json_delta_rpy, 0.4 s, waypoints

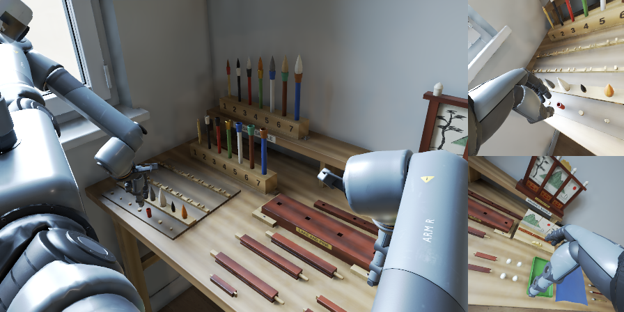R 539 -279 262, 0 0 -100, 100 0 0, 96, tips 17 -13 122, 29 106 123, 6 107 125, -18 107 121. L 304 385 76, 1 -2 -100, -42 -91 1, 17, tips 17 -30 123, 25 -64 125, 6 -64 125, -13 -41 66. Base. Camera 113 -542 711, 41 77 -49, 87 -49 -5

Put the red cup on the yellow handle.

{"right": {"position": {"x": -0.5, "y": -0.5, "z": 0.0}, "thumb": {"thumb_x": 0.0, "thumb_y": 0.1, "thumb_z": 0.0}}, "left": {"position": {"x": 11.9, "y": -4.8, "z": -32.5}, "rotation": {"roll": 0.0, "pitch": 0.1, "yaw": 0.0}, "thumb": {"thumb_x": 0.0, "thumb_y": -0.9, "thumb_z": 0.0}, "index": {"index_x": -0.1, "index_y": 2.1, "index_z": 0.0}, "middle": {"middle_x": 0.0, "middle_y": 1.5, "middle_z": 0.0}, "ring": {"ring_x": -0.1, "ring_y": 0.0, "ring_z": 0.1}}}
